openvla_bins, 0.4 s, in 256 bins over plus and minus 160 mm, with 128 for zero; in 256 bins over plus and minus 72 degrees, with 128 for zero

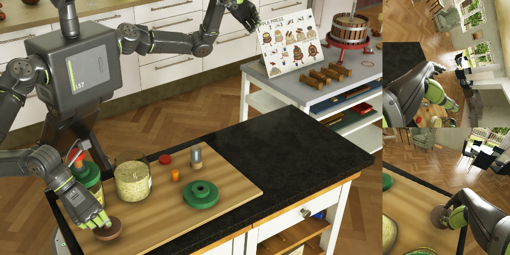R -227 243 1108, 33 63 70, 60 44 -67, 7, tips 15 30 124, 16 61 125, 6 44 65, -9 40 58, -21 40 52. L 162 -369 1362, -26 50 -83, -88 -48 -2, 96, tips 15 12 123, 21 -106 124, 4 -106 125, -13 -107 122, -28 -104 102. Base. Camera 888, -2 -83 -56

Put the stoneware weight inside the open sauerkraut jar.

133 61 113 128 130 130 0 128 128 128 128 128 128 128 129 127 127 129 128 128 129 127 128 128 128 128 128 128 255 128 128 128 128 128 128 128 128 128 128 128 128 128 128 128 128 128 128
